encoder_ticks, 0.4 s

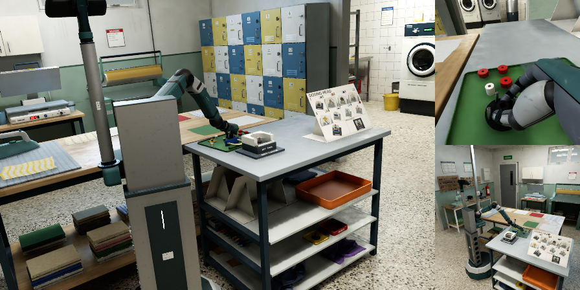R joints 53 54 91 -21 59, 525 -554 29, 71 -8 -70, -11 -99 0, 6, tips 16 31 124, 15 61 125, 7 44 67. Torso joints 641. Base. Camera -1511 136 624, 92 -27 -29, -31 -95 -8
2649,2663,3080,1814,2724,6,16,31,124,15,61,125,7,44,67,641,0,0,2048

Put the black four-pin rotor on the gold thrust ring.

2687,2591,3130,1845,2715,0,16,36,123,16,56,124,6,44,67,641,0,0,2048
